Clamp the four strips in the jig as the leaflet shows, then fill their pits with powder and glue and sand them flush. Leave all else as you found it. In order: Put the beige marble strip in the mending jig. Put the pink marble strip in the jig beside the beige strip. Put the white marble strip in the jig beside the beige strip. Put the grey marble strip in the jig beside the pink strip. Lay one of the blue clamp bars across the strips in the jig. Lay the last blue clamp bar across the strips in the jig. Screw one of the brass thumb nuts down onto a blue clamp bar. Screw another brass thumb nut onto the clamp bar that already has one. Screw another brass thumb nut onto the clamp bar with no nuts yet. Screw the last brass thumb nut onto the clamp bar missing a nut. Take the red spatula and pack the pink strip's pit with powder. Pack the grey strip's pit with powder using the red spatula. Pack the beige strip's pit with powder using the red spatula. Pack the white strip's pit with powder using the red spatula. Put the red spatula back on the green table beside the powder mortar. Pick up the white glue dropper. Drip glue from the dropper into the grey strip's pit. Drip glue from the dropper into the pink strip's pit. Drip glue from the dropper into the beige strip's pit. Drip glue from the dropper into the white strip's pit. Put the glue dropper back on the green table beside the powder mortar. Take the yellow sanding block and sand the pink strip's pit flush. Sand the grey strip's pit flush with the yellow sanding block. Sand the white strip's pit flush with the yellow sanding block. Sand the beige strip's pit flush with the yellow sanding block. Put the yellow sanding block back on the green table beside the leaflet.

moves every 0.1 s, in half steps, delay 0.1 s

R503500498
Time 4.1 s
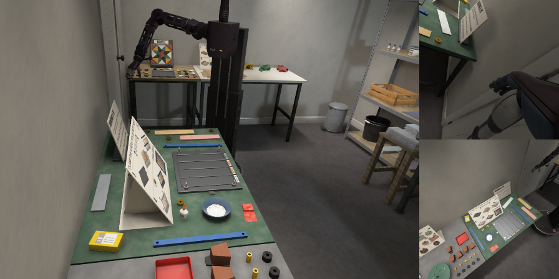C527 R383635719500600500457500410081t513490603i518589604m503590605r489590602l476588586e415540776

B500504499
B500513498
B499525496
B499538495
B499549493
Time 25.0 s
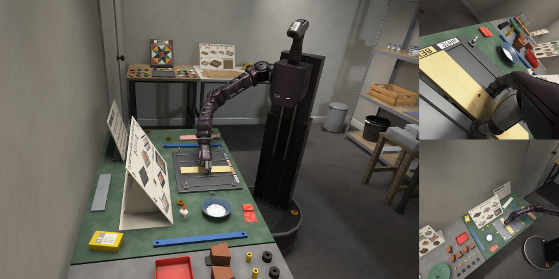C527 R509684527495600500519501402051t515508605i520572605m505571605r491536547l482535542e519625612

Rt499497500i500501500m500501500r500498504l500499503
Rt499501500i500498500r500498506l501498505
hold
Rt499506500i500495500m500495500r500499504l501499504
Rt499506500m500495500l500500502
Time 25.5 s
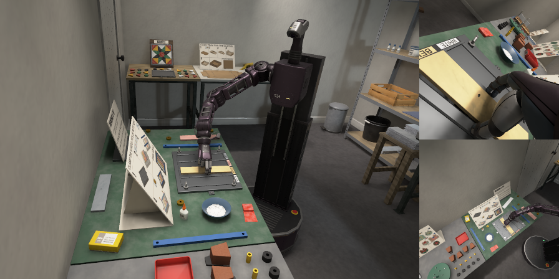C527 R509684527495600500519501402056t513505604i520573605m505573605r492534554l482532549e519625612

Rt499506500i500495500m500495500
Rt500505500i500495500m500495500
Rt500500501i500495500m500498500
Rt500505500i500498500
Rt501512499i500496500m500496499r500500498l500500498
Rt501518497i499494499m500493498l501500498
Rt501516498r500500497
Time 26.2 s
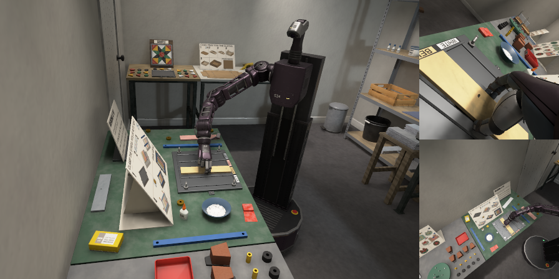C527 R509684527495600500519501402046t513510605i520569606m505569605r492533554l482533549e519625612

Rt501516498i499491499m500492499l501501498
Rr500500498
Rr500500498l500500498
hold
Rr500500498l500500498
R499498498
R496498498i500492500r500500498l500501498
hold
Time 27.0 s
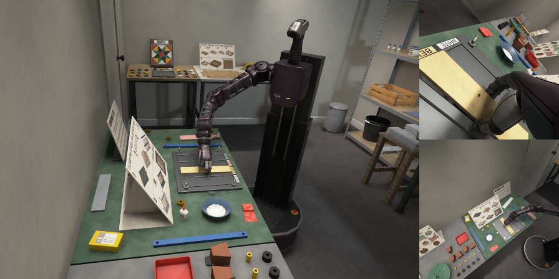C527 R509684527495600500519501402045t513511605i520569605m505568605r492533550l482533545e519625612

R498498501t500512499i500494500m500494499r500501499
Rt500504500i499498500m500498500r500500501l500500501
Rt499499500i499501500m500501500
Rt499497500i499503500m500503500
Rt499495500i500505500m500505500
hold
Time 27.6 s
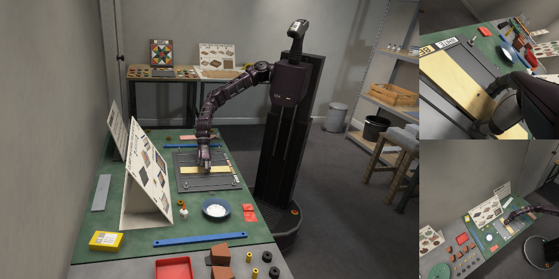C527 R508684527495600500519501402050t513508605i520571606m506571606r492533550l482534545e519625612

Ri500502500r500500501l500500501
Rr500500502l500500502
Rl500500503
Rr500500502
Rr500500502
Rl500500501
Rr500500502l500500501
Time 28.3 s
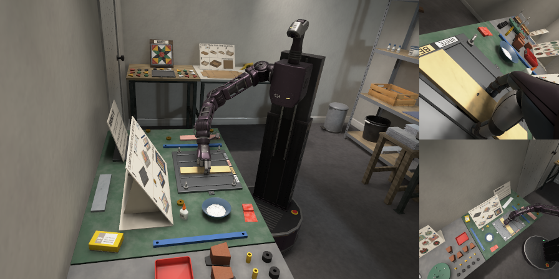C527 R508684527495600500519501402057t513505605i520574606m506574606r492533554l482534549e519625612

Rr500500502l501499502
Rt500504500i500497500m499495500
hold
Ri500497500m500495500
Rt500504500i500496500m500495500
Rm500500499
Rt500504500i500496500
Rt500502500i500500499m500497500
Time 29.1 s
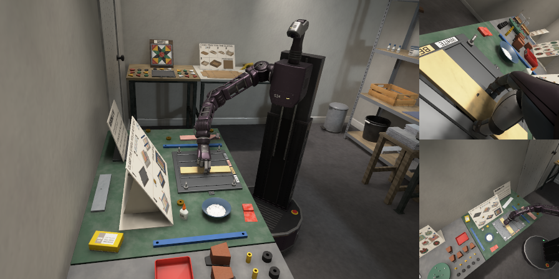C527 R508684527495600500519501402048t513509605i520570606m505570605r492533555l482533550e519625612

Rt500508499i500497499m500494499r500501499l500500499
Rt501514498i500493499m500491499r500500497l500500498
Rt501515498
Rt501515498i499491500m500490498l501500498
Rr500500498l501500498
Rr500500498
R502498499r500500498l500500498
hold
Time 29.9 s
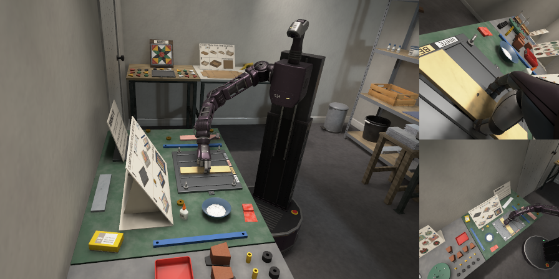C527 R508684527495600500519501402045t513511605i520569605m505568605r492533551l483533546e519625612

Rt500512499i500494500m500493499r500500498
Rt500504500i500498500m500498500r500501500
Rt500499500i500501500m500501500r500500501l500500501
Rt500497500i500504500m500504500
Rt500496500i500505500m500505500
hold
Rr500500501l500500501
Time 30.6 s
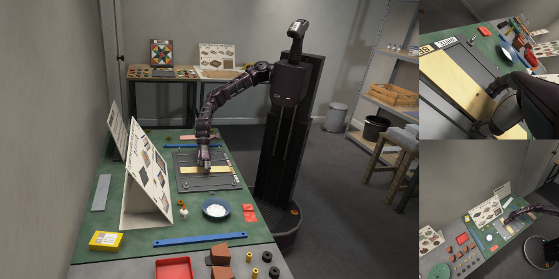C527 R508684527495600500519501402054t513506605i520573606m506572605r492533551l482533546e519625612

Rr500500503
Rl500500502
Rr499501503l500500502
Rr499500501
Rr500500501l500500502
Rr500500501
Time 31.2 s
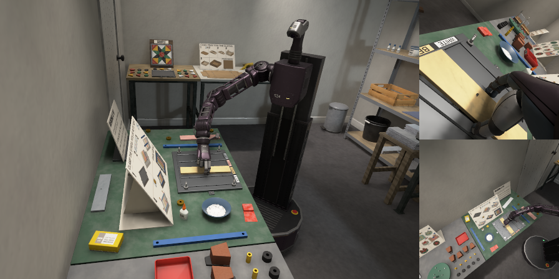C527 R508684527495600500519501402056t513505605i520574606m506573605r492533555l482533550e519625612

hold
R504500502500502497500
R507502505499506493500
R508502507498506491500t500504500i500496500m500495500
R505500503499504496500
Rm500495500
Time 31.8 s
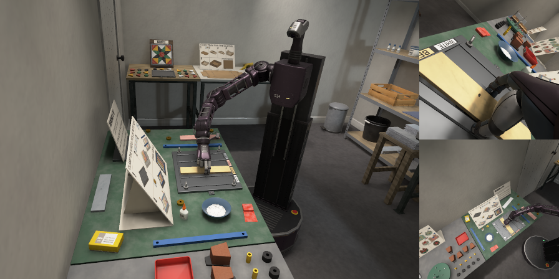C527 R509684527500600500516500401053t513507605i520572606m506571606r492533555l482533550e519625612

Rt499504500i500496500m499500500
Rt499504500i500496500m500501500
Rt500499500i500501500
Rt501512499i499495500m500492499r500501499l501500499
Rt502525495i499487498m500485496r500500498l501500498
Rt503535490i499481497m499481495r500500497
Rl501500498
Rt503536488i498480496m499480494r500500498l500500498
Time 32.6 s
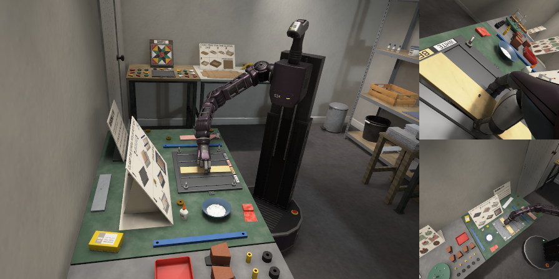C527 R509684527500600500516500401044t513512605i520568605m505569605r492534554l482533548e519625613

Rr500500498l500500498
R503492500500498500500r500500498l500500498
R503484500
R502480499500496500500r500500498l500501498
R502484499500494500500
R503488500
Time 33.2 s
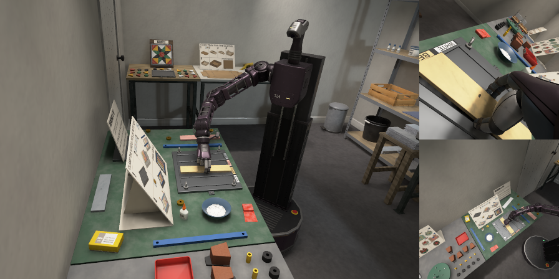C527 R509683527500600500518500402044t513512605i519568605m505568605r492533550l482533545e518625613

Rt502536488r500501498l500501499
hold
hold
R498498501490498503500
R497500503482498507500r500501499l500501499
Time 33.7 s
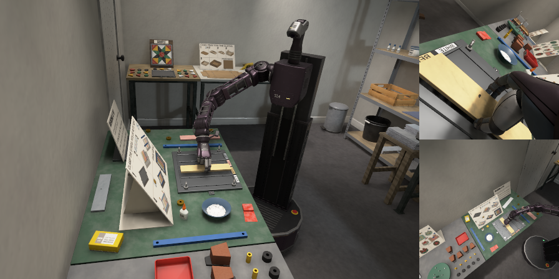C527 R509681527500600500520500402044t513512605i519568605m505568605r492534548l482535544e518625613

R498506504487498506500e495506519
R501506502494500502500
R503506500
R504502499500500500500
R503500500501498502500
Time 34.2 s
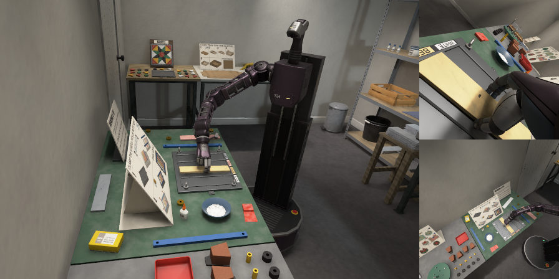C527 R508683527497600492521493402044t513512605i519568605m505568605r492535547l482536543e518626616

R503498500504496502500
R504498499508498501500
R505500496511500501500
R503500497510502502500
R504498499507502502500
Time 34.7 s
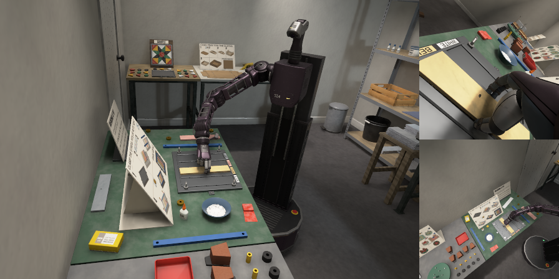C527 R508684527497600497522498402044t513512605i519568605m505568605r492535547l482536543e519625613

R507498502
R508498504
hold
R506498501
hold
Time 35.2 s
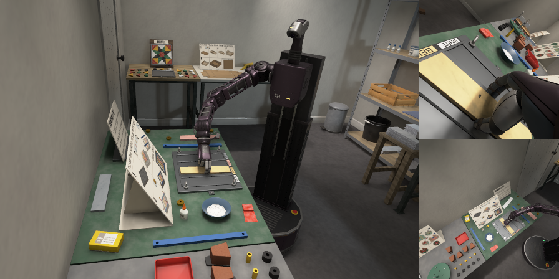C527 R509684527496600500521501402044t513512605i519568605m505568605r492535547l482536543e519625612

hold
R503500500t500519497i500490499m500490498
R503498500t500501500i500500501m500499500
Rt500498500i500502500m500502500
R503496500t500497500i500505500m500504500
Rt500491499i500509499m500508500r500500501l500500501
Rt500493500i500506500m500505500r500499503l500498504
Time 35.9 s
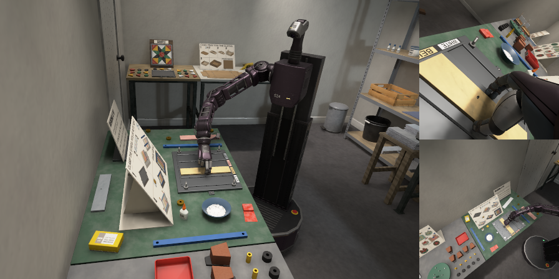C527 R509684527496600500521501402054t512507605i519573605m505573605r492535547l481536543e519624612

Rt500497500i501500500m500501500r500499506l500499503
Rt500501500l501498504
Rt500502500l500500502
R503490500r500500502
R503476500t500501500l500500501
